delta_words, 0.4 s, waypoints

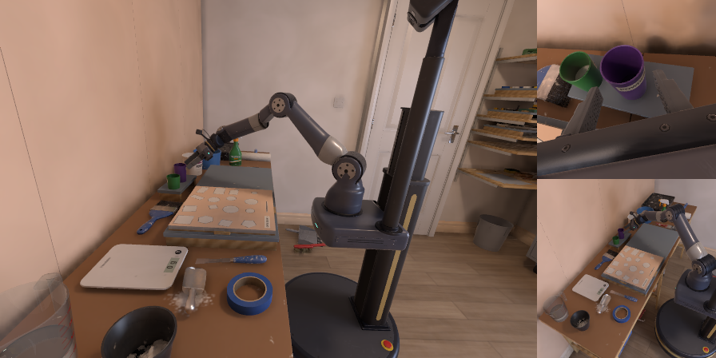R -355 352 1119, -71 62 -32, -41 -1 91, 65. Base. Camera 484, 2 34 94, 100 -7 0

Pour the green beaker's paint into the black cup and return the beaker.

R right 12 up 18 near 13 tipaway 1 cw 9 tipright 6 B500500500
